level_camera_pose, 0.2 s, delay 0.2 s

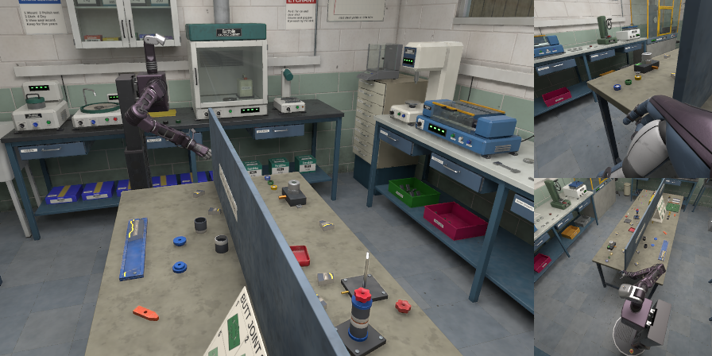R -317 711 1960, 50 69 52, 72 0 -70, 46, tips 13 -1 105, 13 79 105, 5 37 62, -9 34 55, -18 33 50. Base. Camera 812, 0 40 92, 100 1 0
R421678740550569552572500430046t500500500i500500500m500500500r500500500l500500500 B500500500

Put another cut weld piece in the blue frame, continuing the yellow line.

Ri500501500 B581520452
